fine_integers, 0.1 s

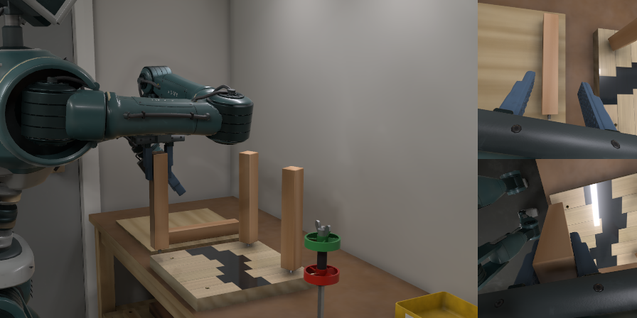R 328 39 231, 0 0 -100, 100 0 0, 34. L 436 203 150, 55 -15 -83, -17 -98 6, 58. Base. Camera -154 -1319 549, 44 88 -20, 89 -45 0
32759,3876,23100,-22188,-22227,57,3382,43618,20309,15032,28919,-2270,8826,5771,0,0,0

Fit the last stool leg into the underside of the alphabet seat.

32770,3865,23195,-22187,-22229,46,0,42898,20418,13976,30092,-585,8190,5770,-11,2,0
